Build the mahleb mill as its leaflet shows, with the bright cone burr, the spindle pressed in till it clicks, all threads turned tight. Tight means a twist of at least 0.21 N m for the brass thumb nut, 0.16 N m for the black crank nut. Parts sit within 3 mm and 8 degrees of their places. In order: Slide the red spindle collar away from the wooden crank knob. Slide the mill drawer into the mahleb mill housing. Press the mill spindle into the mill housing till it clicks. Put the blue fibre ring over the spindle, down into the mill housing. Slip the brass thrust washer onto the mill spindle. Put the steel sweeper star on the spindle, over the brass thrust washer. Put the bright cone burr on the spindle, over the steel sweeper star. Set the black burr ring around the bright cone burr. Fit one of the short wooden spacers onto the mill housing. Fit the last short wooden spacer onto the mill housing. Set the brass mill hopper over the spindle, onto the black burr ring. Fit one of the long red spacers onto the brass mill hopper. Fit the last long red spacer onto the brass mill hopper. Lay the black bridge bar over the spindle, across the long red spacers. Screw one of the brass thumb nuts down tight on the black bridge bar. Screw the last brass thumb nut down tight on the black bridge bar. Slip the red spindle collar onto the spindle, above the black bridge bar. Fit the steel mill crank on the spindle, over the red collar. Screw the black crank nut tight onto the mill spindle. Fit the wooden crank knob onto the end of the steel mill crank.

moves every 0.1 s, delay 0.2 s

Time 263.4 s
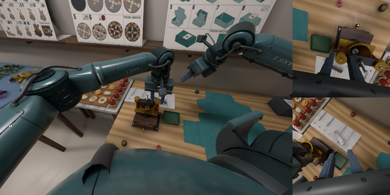C545 R543566346470587540580500560032e621536285 L511589330500600501401500511033e445538293 E480546

L500499500499448500500
L500500500499447499500
L500501500500448499500
L500500500500448500500e500503499
L500500500500448500500
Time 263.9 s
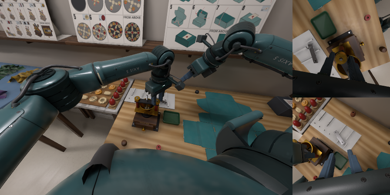C545 R543566346470587540580500560032e621536285 L511589330500600500434500425033e445538293 E480546

L500500500500447500500
L500500500500447500500
L500500500500448500500
L500500500500448500500
L500500500500448500500e501503500
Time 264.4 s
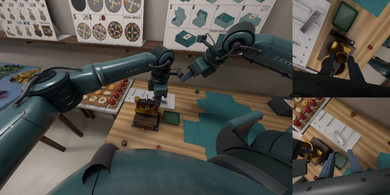C545 R543566346470587540580500560032e621536285 L511589330500600500525500403033e445539293 E480546

L500500500500448499500
L500500500500448499500
L500500500500447500500
L500500500499447500500
L500500500500448500500
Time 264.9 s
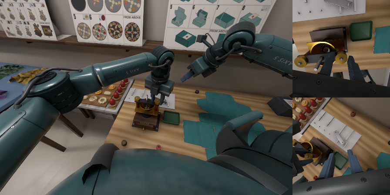C545 R543566346470587540580500560032e621536285 L511589330500600500594500466033e445540293 E480546

L500500500500448500500e499505499
L500500500500448500500
L500500500500448500500
L500500500500454500489
L500500500500490500500
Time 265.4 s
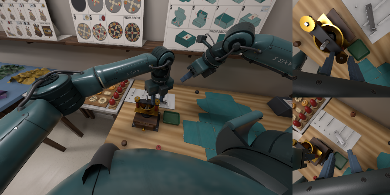C545 R543566346470587540580500560032e621537285 L511589330500600500582500557033e445542293 E480546

L500500500500529500500
L500500500500549500500
L500500499500553500500
L500500499500553500496
L500500499500553500500
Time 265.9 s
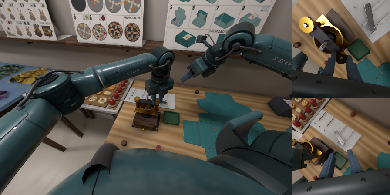C545 R543566346470587540580500560032e621537285 L511589330500600500598500520025e445541293 E480546

L500500499500552501500
L500500499500552501500
L500500499500553500500
L500500499500553500500
L500500499500552500500
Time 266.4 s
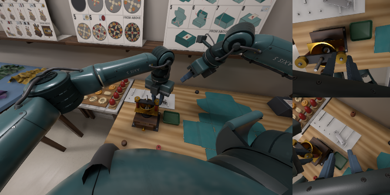C545 R543567346470587540580500560032e621537285 L511589330500600500572500431025e445539293 E480546

L500500499500552500500
L500500499500553500500e500502500
L500500499501553500500
L500500499501552500500
L500500499500552500500
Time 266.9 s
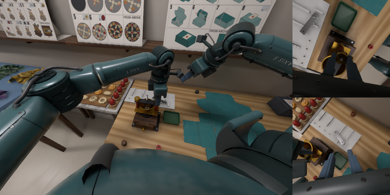C545 R543566346470587540580500560032e621536285 L511589330500600500484500401025e445539293 E480546

L500500499500553501500
L500500499500553501500
L500500499500552500500
L500500499500552500500
L500500499500553500500
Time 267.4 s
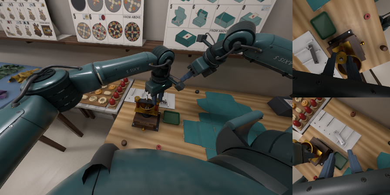C545 R543566346470587540580500560032e621536285 L511589330500600500410500457025e445538293 E480546

L500499499500553500500
L500499499500553500500
L500499499501552500500
L500499499501552500500
L500499499500546500510
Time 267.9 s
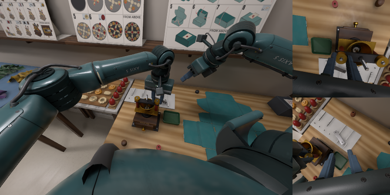C545 R543566346470587540580500560032e621536285 L511589330500600500414500550025e444537293 E480546

L500499499500510501508
L500500500500470500500
L500500501500451500500e500504501
L500500501500448500500
L500500500500448500500
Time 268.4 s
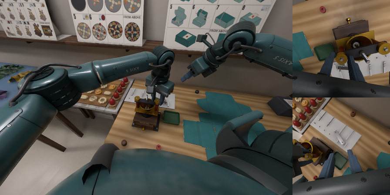C545 R543566346470587540580500560032e621536285 L511589330500600500412500548033e445538293 E480546

L500500500500447500500
L500500500500447500500
L500500500500448499500
L500500500500448499500
L499500500500448500500
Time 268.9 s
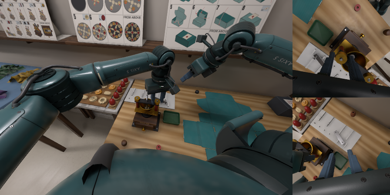C545 R543566346470587540580500560032e621536285 L511589330500600500411500455033e445538293 E480546

L500500500499448500500
L500500500500451500500
L500500500500469500500
L500500500500488500500
hold
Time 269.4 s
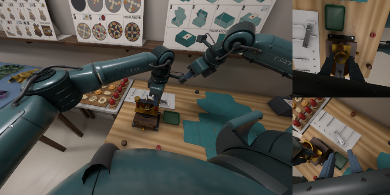C545 R543566346470587540580500560032e621536285 L511589330500600500474500404033e445538293 E480546

hold
L500500500500479500500e499504499
L500500500500457499500
L500500500500449499500
L500500500500448500500
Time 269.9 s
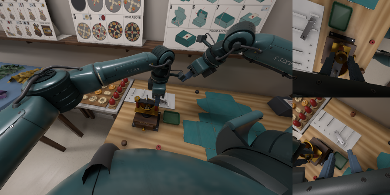C545 R543566346470587540580500560032e621536285 L511589330500600500506500400033e445539293 E480546

L500500500500448500500
L500500500500448500500
L500500500500447500500
L500500500500447500500
L500500500500448500500e502506500
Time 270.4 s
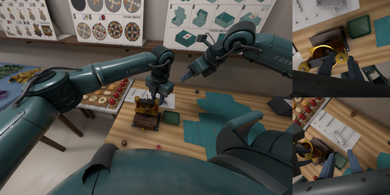C545 R543566346470587540580500560032e621536285 L511589330500600501585500448033e445539293 E480546

L500500500500448499500
L500500500500448499500
L500500500499448500500
L500500500499447500500
L500500500500454500481
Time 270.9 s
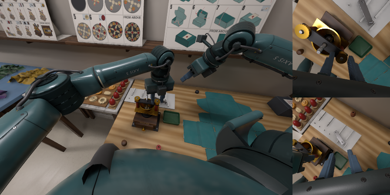C545 R543566346470587540580500560032e621536285 L511589330500600500591500541033e445541293 E480546

L500500500500491500500
L500501500500531500500
L500500499500551500500
L500500499500555501500
L500500499500556501500
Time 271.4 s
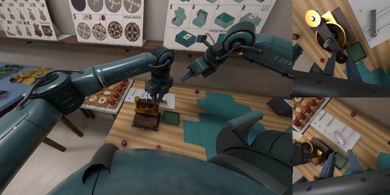C545 R543566346470587540580500560032e621536285 L511589330500600500593500537025e445541293 E480546

L500500499500555500500
L500500499500555500500
L500500499500555500500
L500500499500555500500
L500500499501554500500
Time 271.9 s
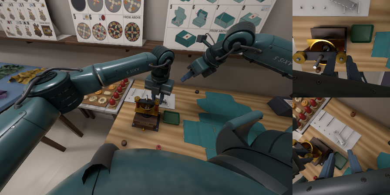C545 R543566346470587540580500560032e621536285 L511589330500600500580500441025e445539293 E480546

L500500499501554500500
L500500499500555501500
L500500499500555501500
L500500499501555500500
L500500499501555500500
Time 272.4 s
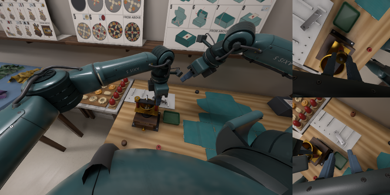C545 R543566346470587540580500560032e621536285 L511589330500600500493500400025e445538293 E480546

L500500499500555500500
L500500499500555501500
L500500499501555501500
L500500499500556500500e500502501
L499500500500554500500
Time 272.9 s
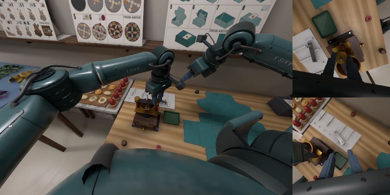C545 R543566346470587540580500560032e621536285 L511589330500600501413500451027e445538293 E480546

L499500500500535500500
hold
hold
hold
L500500500500511500500
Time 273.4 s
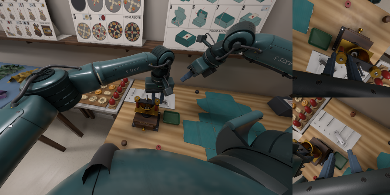C545 R543566346470587540580500560032e621536285 L511589330500600500400500500025e444538293 E480546

L500500500500520500500
L500500500500516500500
hold
L500500500500504500500
hold
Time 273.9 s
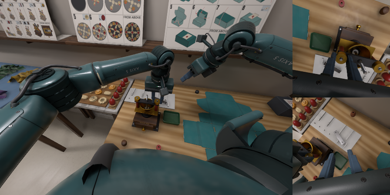C545 R543566346470587540580500560032e621536285 L511589330500600500402500517026e445538293 E480546

hold
L500500500500502500511
hold
hold
hold
